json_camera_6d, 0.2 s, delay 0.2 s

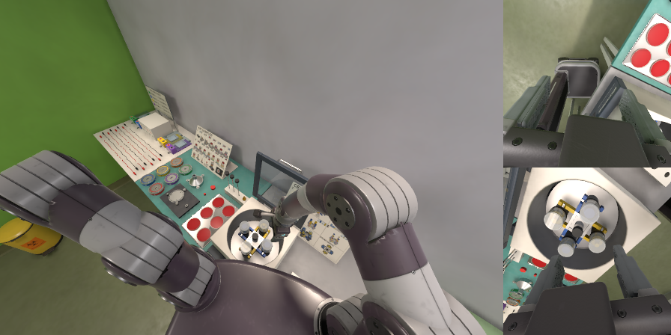R 89 253 679, -13 60 79, 5 80 -60, 68. L -424 306 623, -1 68 73, 43 -66 62, 94. Base. Camera 1846, 0 -68 -73
{"right": {"position": [0.089, 0.253, 0.679], "rotation": [0.990, 0.041, 0.132, 0.046, 0.801, -0.597], "gripper": 0.068}, "left": {"position": [-0.424, 0.306, 0.623], "rotation": [-0.903, -0.320, 0.286, 0.429, -0.658, 0.618], "gripper": 0.094}, "base": [0.000, 0.000, 0.000]}

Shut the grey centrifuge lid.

{"right": {"position": [0.106, 0.224, 0.643], "rotation": [0.779, -0.420, 0.467, 0.596, 0.727, -0.341], "gripper": 0.027}, "left": {"position": [-0.425, 0.305, 0.623], "rotation": [-0.903, -0.321, 0.285, 0.429, -0.659, 0.618], "gripper": 0.094}, "base": [0.000, 0.000, 0.000]}
